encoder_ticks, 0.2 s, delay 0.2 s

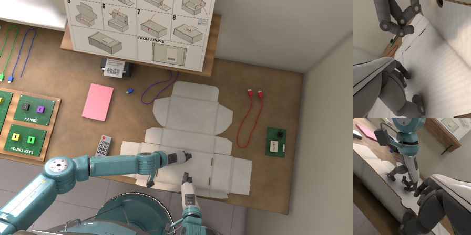R joints -36 1 9 134 25 -39 -23, 308 -241 54, 30 4 -95, 94 14 30, 28, tips 17 17 107, 16 76 108, 6 43 74. L joints 55 -9 -92 63 30 -40 11, 419 -182 0, 22 5 -97, -29 96 -2, 28, tips 16 -18 107, 16 -78 108, 6 -44 74. Torso joints 313. Base. Camera 292 -204 1286, 22 3 -98, 14 -99 0
1635,2056,2146,3569,2332,1607,1785,28,17,17,107,16,76,108,6,43,74,2672,1950,1003,2764,2392,1593,2170,28,16,-18,107,16,-78,108,6,-44,74,313,0,0,2048

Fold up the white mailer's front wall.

1776,2011,2132,3532,2142,1487,1943,26,16,19,105,16,76,108,6,44,75,2666,1939,995,2735,2398,1598,2161,31,16,-18,107,15,-80,109,6,-44,74,312,0,0,2048
